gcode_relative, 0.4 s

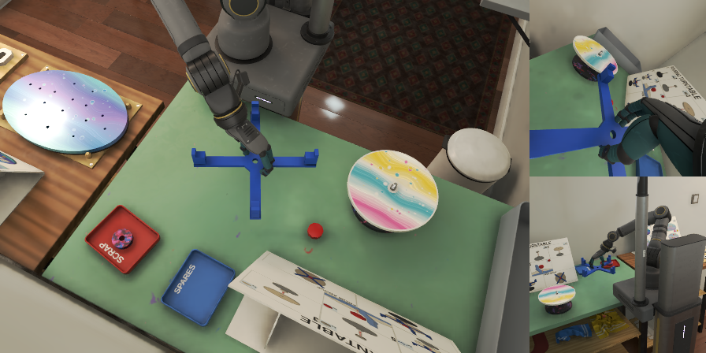R 373 183 137, 0 0 -100, 32 95 0, 43, tips 13 13 105, 17 68 105, 4 69 105. Base. Camera 759 361 851, -44 -18 -88, -42 91 3

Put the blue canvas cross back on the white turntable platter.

G91 G1 X-27.7 Y88.3 Z-1.5 A0.0 B-0.1 C4.1 S27.8
